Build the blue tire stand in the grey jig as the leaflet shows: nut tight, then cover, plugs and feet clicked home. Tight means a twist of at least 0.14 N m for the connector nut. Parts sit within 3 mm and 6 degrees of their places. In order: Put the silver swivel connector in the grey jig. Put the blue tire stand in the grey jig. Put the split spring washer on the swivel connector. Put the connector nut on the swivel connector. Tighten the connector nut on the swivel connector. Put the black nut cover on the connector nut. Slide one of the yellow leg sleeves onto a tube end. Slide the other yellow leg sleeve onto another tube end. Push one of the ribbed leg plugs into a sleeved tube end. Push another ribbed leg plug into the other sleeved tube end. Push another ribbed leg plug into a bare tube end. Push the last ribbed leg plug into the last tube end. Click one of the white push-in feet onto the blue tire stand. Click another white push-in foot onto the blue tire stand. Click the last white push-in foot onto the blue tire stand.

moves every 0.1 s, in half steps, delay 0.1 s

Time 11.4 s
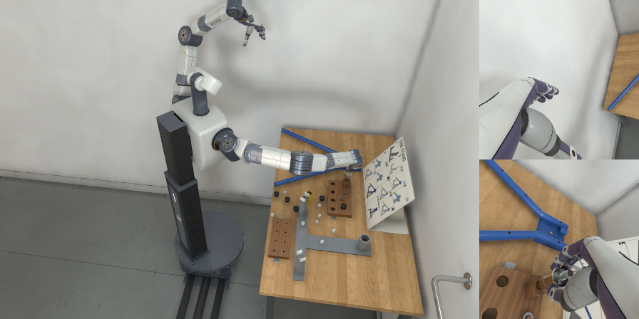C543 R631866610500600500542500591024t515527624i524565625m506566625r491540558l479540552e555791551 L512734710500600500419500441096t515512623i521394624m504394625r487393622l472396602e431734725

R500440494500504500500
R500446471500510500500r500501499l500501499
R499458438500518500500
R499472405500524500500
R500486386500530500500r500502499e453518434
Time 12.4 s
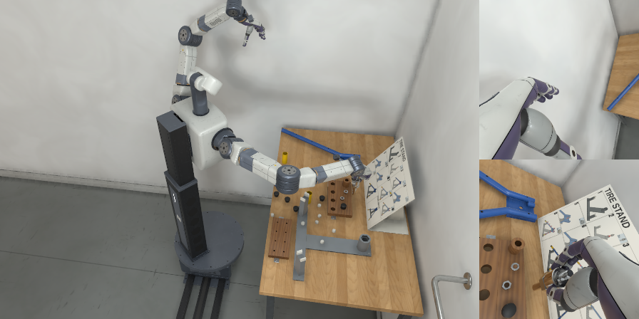C543 R631853573500600501573499568024t515527624i524566625m506566625r490543556l478542551e537803527 L512734710500600500419500441096t515512623i521394624m504394625r487393622l472396602e431734725

R503494385498542501500
R502490381498542501500
R499486378500542500500e477552492
R498482380498540499500
R497480378498540499500
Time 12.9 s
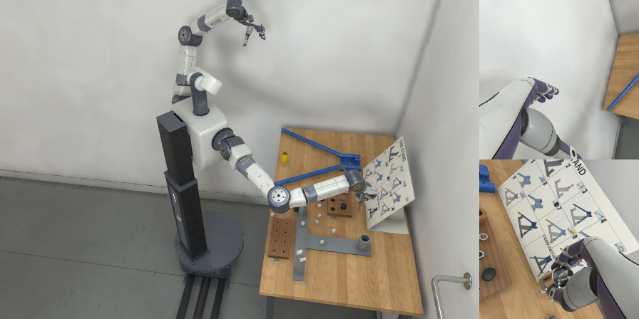C543 R632852545501600501592499539024t515527624i524566625m506566625r490543556l478542551e531822524 L512734710500600500419500441096t515512623i521394624m504394625r487393622l472396602e431733725

R498482380498536501500
R497488383500532500500
R497500401498526501500
R497518430498520499500
R499522461498512499500
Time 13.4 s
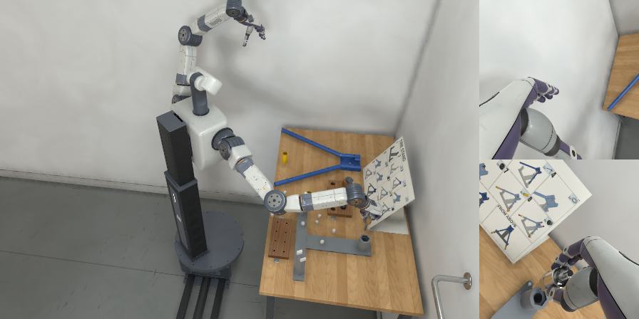C543 R632851519501600501599499513024t515527624i524566625m506566625r490543556l478542551e529824524 L512734710500600500419500441096t515512623i521394624m504394625r487393622l472396602e431734725

R499514482
hold
hold
hold
hold
hold
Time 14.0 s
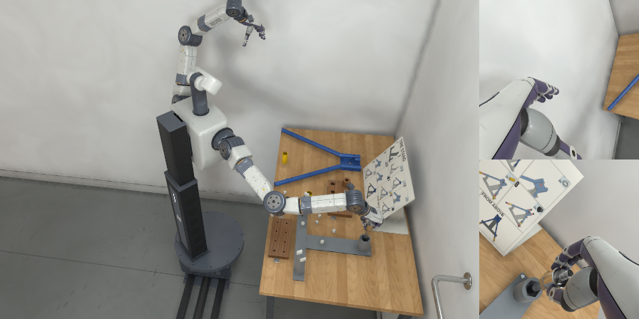C543 R632854515501600500600499509024t515527624i524566625m506566625r490543556l478542551e529825524 L511734710500600500419500441096t515512623i521394624m504394625r487393622l472396602e431733725

R500494500
hold
hold
hold
R498506501502500501500
R496514499505498503500
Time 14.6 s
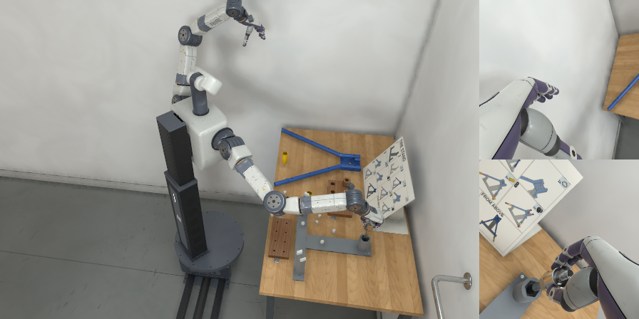C543 R632854515501600500600499509024t515527624i524566625m506566625r490543556l478542551e529825524 L511734710500600500419500441096t515512623i521394624m504394625r487393622l472396602e431733725

R498520499505498503500
R498516501
R500514500
R498512501
R498514501
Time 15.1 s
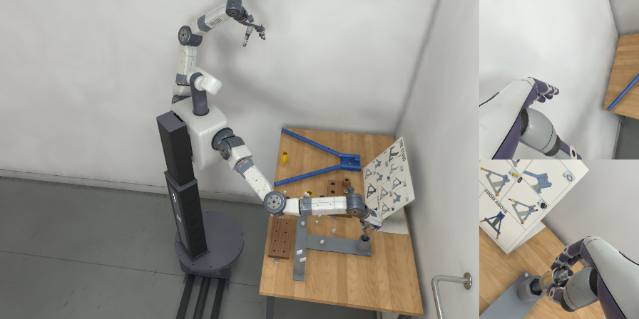C543 R631859515500600502599500510024t515527624i524566625m506566625r490543556l478542551e529826524 L512734710500600500419500441096t515512623i521394624m504394625r487393622l472396602e431733725

R499512502
R500508500
Re499492496
R500498500
hold
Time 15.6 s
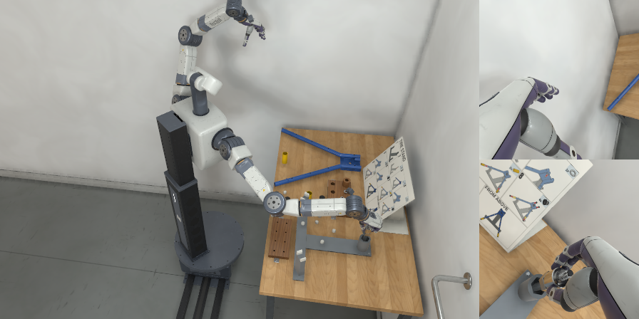C543 R631861515500600502599500510024t515527624i524566625m506566625r490543556l478542551e529826524 L512734710500600500419500441096t515512623i521394624m504394625r487393622l472396602e431734725

hold
R498520501
R498544501
R498556501
R500544500
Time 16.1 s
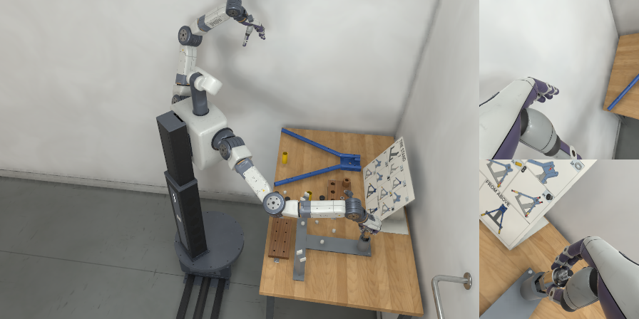C543 R631868515500600502599500510024t515527624i524566625m506566625r490543556l478542551e528829524 L511734710500600500419500441096t515512623i521394624m504394625r487393622l472396602e431734725

R500532500
R500524500
R498514501
hold
hold
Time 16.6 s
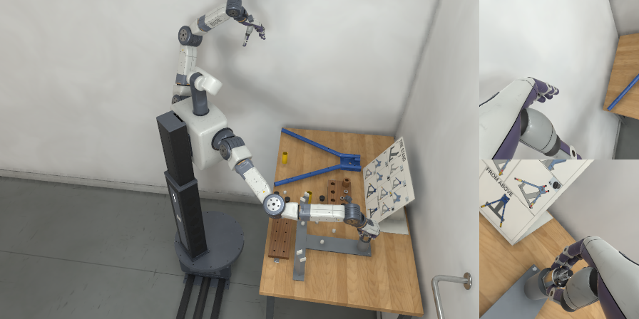C543 R631873515500600502599500510024t515527624i524566625m506566625r490543556l478542551e528831525 L512734710500600500419500441096t515512623i521394624m504394625r487393622l472396602e431734725

R499500502t502521494i498488497m500489496
Rt501507499i499496499m500496499
Rt500499500i500501500m500501500
Rt500497500i500503500m500503500
R498502501t500496500i500505500m500505500
Rt501489499i500512499m500511499r500498504l500498504
Rt501492500i500509500r500499503l500499503
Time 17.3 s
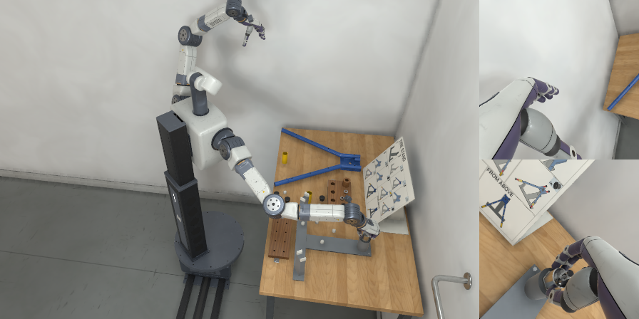C543 R631874515500600502599500510033t514523624i523570626m506571626r490543556l478542551e528832525 L511734710500600500419500441096t515512623i521394624m504394625r487393622l472396602e431734725

Ri500505500m501504500r500498506l501498505
Rr500499504l500500503
Ri500499500r500500504l500500503
Rr500500502l500500502
Rr500500502
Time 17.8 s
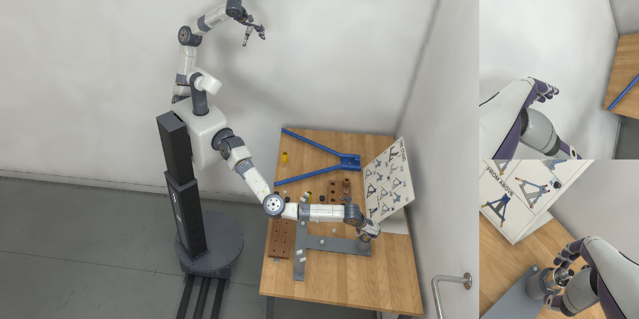C543 R631874515500600502599500510047t515516624i523577625m507577625r490541564l478540558e528832525 L511734710500600500419500441096t515512623i521394624m504394625r487393622l472396602e431734725

Rt500501500r500500502l501500501
Rr500500502l501500501
Rr500499501
Rr500499501l500499501
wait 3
Li501500500r500508501l500501501
Li502500500m501500500r500538496l502520507
Li502500500m502500500r502562471l505552498
Lr502551451l507561471
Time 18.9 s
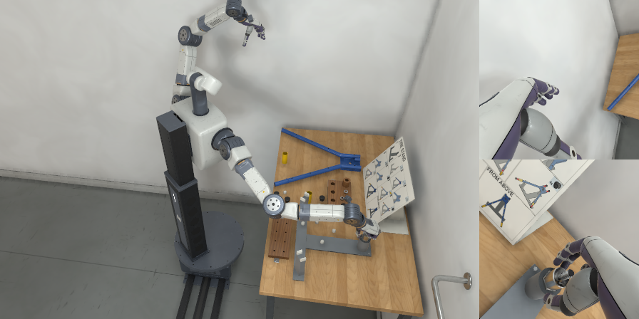C543 R631874515500600502599500510046t515516624i523577625m507577625r490540566l479539560e528832525 L511734710500600500419500441096t515512623i523395624m505394625r487422620l473410608e431734725

Lr503523453l505538452
Ll502511465
Ll500499484
Lr500500498
R502488499t500501500i500499500m500499500 L508516500499498498500t500496501i500505501m500502500r500500499l500500497
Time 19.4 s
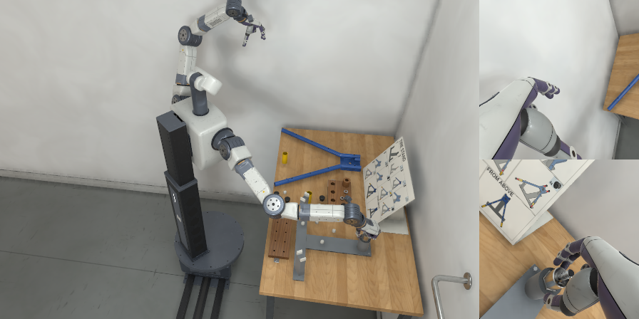C543 R631874515500600502599500510046t515516624i523577625m507577625r490540566l479539560e528832525 L511734710500600500419500441096t515512623i523394624m506394625r490460567l479461561e431734725

R502464499 L524542497497494497500t500482504i500512503m500510501r500500497l500500497
R500442500 L542572495495488495500t500496501i501505501m500505500r500500499l500500499
R499436502500498500500 L554592493492484494500t500499500i501500500m500499500e515518525
R500444521500492500500 L560604492492482492500t500492501i500503500m500503500r499500500l501500500e517520522
R497458551498484499500 L560608492491482490500t500498499i500502499r500500501l501500501e520520521
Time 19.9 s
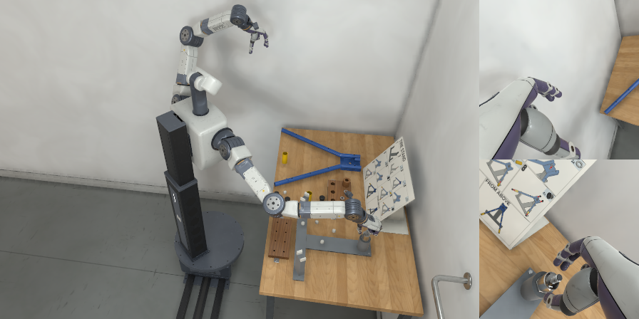C543 R631863515500600502599500511045t515517625i523576625m507576625r490540566l479539560e528828524 L520748709504600496424500435089t515504625i524402626m506398626r490460565l478461559e434737730

R496476582497474497500 L560608492491482490500t500499499i500502499e526522518
R493494604496468495500 L560606494490480488500t500502498i500502499m500504499e531520514
R494508614496462495500 L560606494492480488500t500497500i500505500m500504500e536520511
R494516614496460495500 L560608492494482487500t500495500i500505500m500505500e541520507
R495518609496460495500 L560608492495484489500t500494500i500506500m500505500e544520502
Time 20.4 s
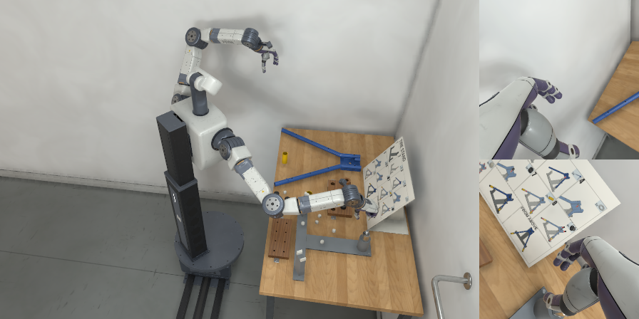C543 R630860537504600499594497535045t515517625i523576625m507576625r490540566l479539560e527830524 L535774707514599491436502423076t515499624i524408625m506407625r490460566l479461560e442742733

R495518603496460495500 L559606494495486489500i500505500m501505500e548522499
R494518599496460495500e514488505 L559606494496486487500t500496500i500506500m501505500e551524498
R496518597496460495500 L559608496496488487500t500495500m500505500e556528499
R497518594498460494500 L559608496496492487500i500505500m500505500e557532497
R498518592498458494500 L559608496496494487500t500496500i500504500m500505500
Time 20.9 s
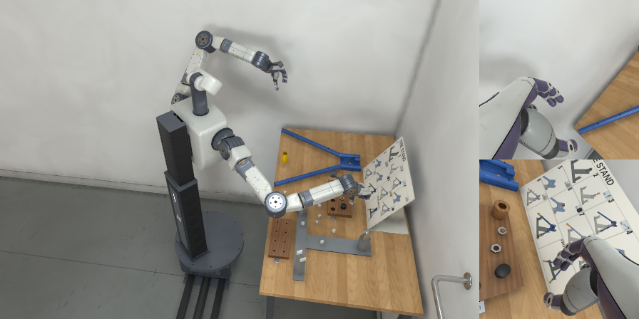C543 R629864562508600497576495564045t515517625i523576625m507576625r490540566l479539560e531828526 L550801705525596490446505416060t515491624i524417625m506415625r490460566l479461560e455748733

R497518588498458494500 L559608496496496487500t500496500i500505500m500505500
R497516588496460495500 L561608496496498487500t500496500i500505500m500505500
R497518588496460495500 L559608496495500489500t500496500m500505500
R498518590498460494500 L559608496495502489500t500496500e560576508
R496518590498460494500 L560608498493502490500t500489499i500505500m500505499r500500499l500500499e557586511
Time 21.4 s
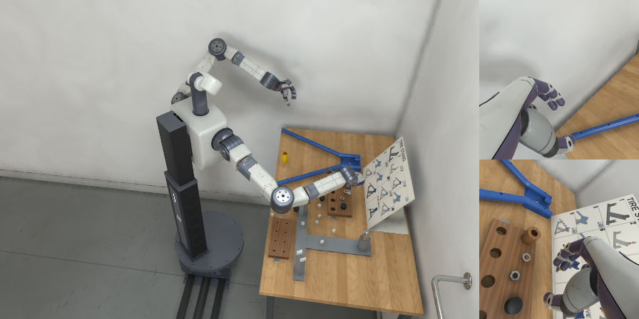C543 R628868584514599498549495587044t515517625i523576625m507576625r490540566l479539560e538829532 L565827704534593487448507415047t515485624i524424625m506423625r490460566l479461560e470763733

R496518590498460492500 L560608498493504490500t500498500i500500501m500501500r499500500l500500499
R495516595496458493500 L560610498493506491500i500499500m500499500l500499500e549606511
R495516595496458495500 L557610497492508492500l500500501
R496514597496460495500 L557610497490508494500
R494516599498460494500 L558608499490506494500r501500500e537592485
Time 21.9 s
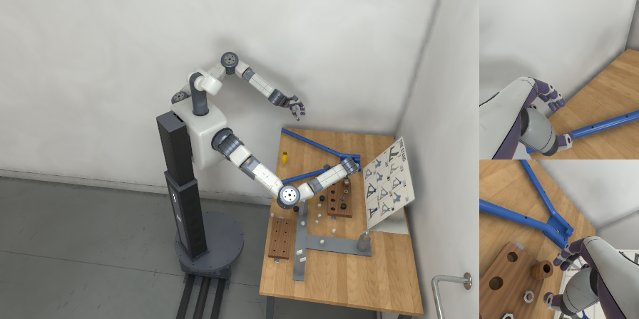C543 R627873607519598501517496599044t515517625i523576625m507576625r490540566l479539560e547839547 L580854703539589479444505417043t515482624i524424625m506424625r489460566l479461560e482787735

R493518604498460492500 L557608495491506496500e537588475
R494518605496460493500 L557608495491506496500e528600476
R493522610496462493500 L548602495493506498500
R494528612496462495500 L538588496495504497500e516592475
R496536599498468494500 L524558497e509566481
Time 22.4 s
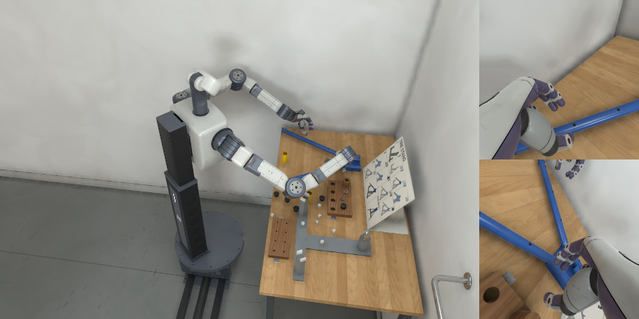C543 R626877633524597505483499599044t515517625i523576625m507576625r490540566l479539560e555844568 L592880701540587470440500420044t515482624i524424625m506424625r490460566l479461560e489810728

R499540571499476496500 L510528499e504536491
R499536540499486496500 Le501512498
R500518516
R499506504500498500500
hold
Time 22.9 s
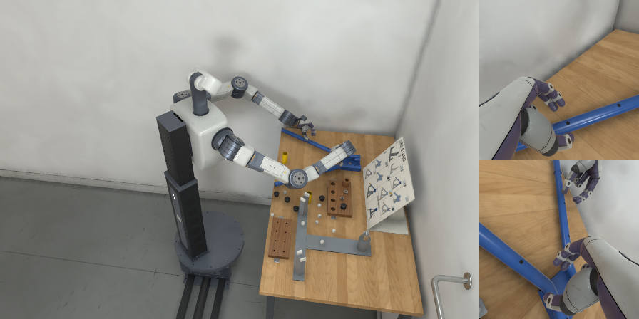C543 R625884646525596508468501595044t515517625i523576625m507576625r490540566l479539560e556846577 L595885700540586470439500420044t515482624i524424625m506424625r490460566l479461560e489814727

R500500500
hold
R502502499 L502502501
R504516501 L506516500e502522493
R507532504 L508530500e498544492
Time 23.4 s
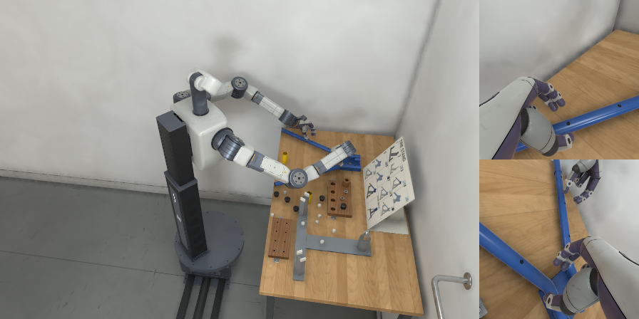C543 R626885646525596508468500595044t515517625i523576625m507576625r490540566l479539560e557846578 L595886700541586470439500420044t515482624i524424625m506424625r490460566l479461560e489815727

R507542504 L510540497e497556488
R507540504 L510538497e498554486
R505536503 L509536495e499550482
R504532501 L507530496e496542485
R502520501 L503520497e499532488
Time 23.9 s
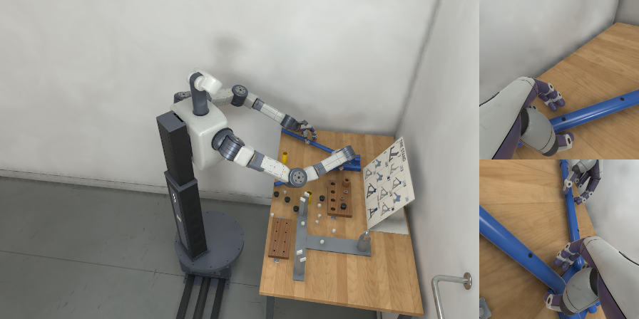C543 R627894647525597508468500595044t515517625i523576625m507576625r490540566l479539560e556848582 L597895700540586470439500420044t515482624i524424625m506424625r490460566l479461560e489828723

hold
hold
Rt500505500i500495500m500495500 Lt500495500i500505500m500505500
hold
Rt500505500i500495500m500495500 Lt500495500i500505500m500505500
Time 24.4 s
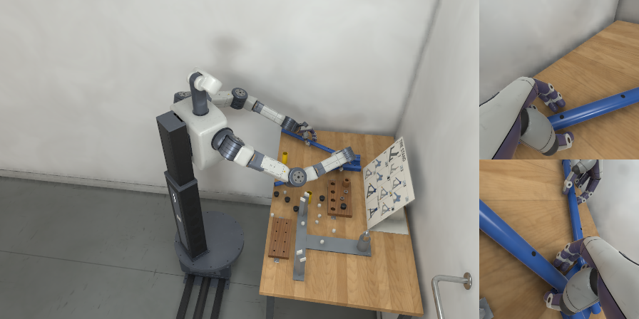C543 R627896647525597508468500595037t515521625i523572625m507573625r490540566l479539560e556848582 L597896700540586470440500420036t515479624i524428625m507427625r490460566l479461560e489830723

Rt500504500i500495500m500495500 Lt500496500i500505500m500505500
Rt500504500i500495500m500495500 Lt500496500i500505500m500505500
Rt500505500i500495500m500495500 Lt500496500i500505500m500505500
Rt500505500i500495500m500495500 Lt500496500i500505500m500505500
Rt500505500i500495500m500495500 Lt500495500i500505500m500505500
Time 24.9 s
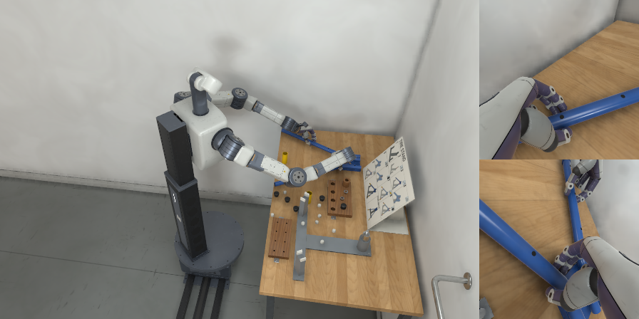C543 R627896647525597508468500595023t515527625i523565626m507565626r490540566l479539560e556848582 L597896700540586470440500420023t515473625i524435625m507435625r490460566l479461560e489830723

Rt500505500i500494500m500499500 Lt499500500i500505500m500505500
Rt500508498i500496499m499495498r500500499 Li500500499m500502500
Rt502524491i498489495m499488494r500500497l500501498 Lt501483495i499508497m499507497r500500498l500500498
Rt504538482i497481492m499481491l501500497 Lt504466487i497515494m499513493r500500497l501500497
R500500500t505540479i497479491m499479489r500500497l501501497 Lt506457479i497521492m499519490
Ri497478491r500500497l501501497 Li497521492r500500497l501499497
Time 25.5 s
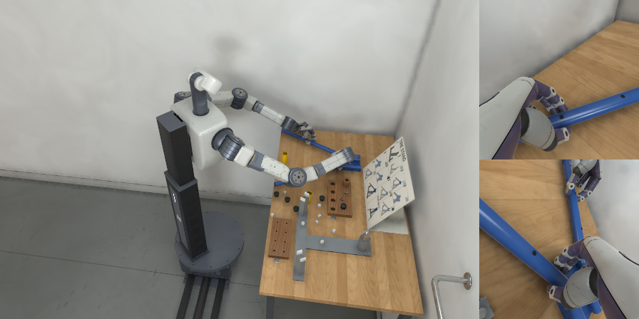C543 R627896647525597508468500595017t516531624i524563625m507564625r490540563l479539557e556848582 L597896699540586470440500420018t515471624i524438625m506438625r491460564l479461558e489830723

Rt505539480r500500497 Lr500500497
Rm498479490r500500497l500500498 Ll500500498
Rr500500497l500500498 Lr499500497l500500498
hold
Rr500501498l500501498 Lr500499497l500499498
